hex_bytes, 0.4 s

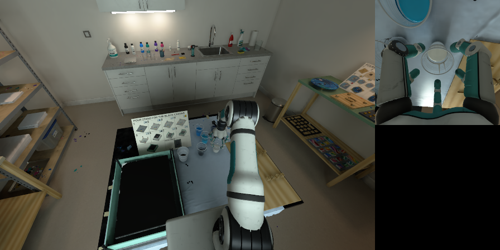R 231 853 692, 0 100 -1, 84 -1 -54, 89, tips 0 -53 146, 51 -16 147, 31 42 146, -31 43 146, -50 -17 146. Base. Camera 961, 0 70 72, 100 0 0

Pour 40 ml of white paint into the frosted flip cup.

7F47EE9A58018037C96EA800800800800800800800800800800800800800800800800800800
